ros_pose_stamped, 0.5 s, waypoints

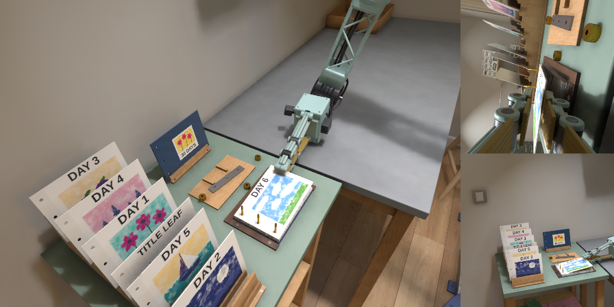R 800 10 45, 11 98 -15, -3 -15 -99, 16. Base. Camera 664 544 574, 36 -66 -66, -90 -42 -7
pose: {position: {x: 0.8004, y: 0.0099, z: 0.0449}, orientation: {x: -0.756, y: 0.046, z: -0.034, w: 0.652}}
gripper: {position: 0.0160}
base: {forward: 0.0000, left: 0.0000, turn_left: 0.000}

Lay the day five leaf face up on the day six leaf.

pose: {position: {x: 0.7973, y: -0.0133, z: 0.0604}, orientation: {x: -0.757, y: 0.021, z: -0.053, w: 0.650}}
base: {forward: -0.0001, left: 0.0000, turn_left: 0.000}
